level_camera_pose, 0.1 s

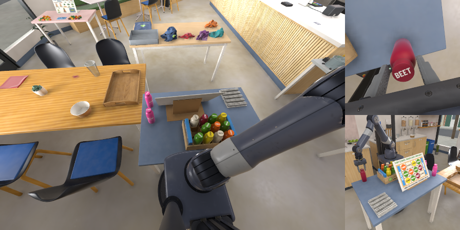R 556 624 245, 0 100 -1, 100 0 8, 52. Base. Head -6 57. Camera 1602, 0 84 54, 100 0 0
R639656311500600499600500508052 B500500500 E500500

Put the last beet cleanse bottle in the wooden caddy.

R639656311500600500600500508012
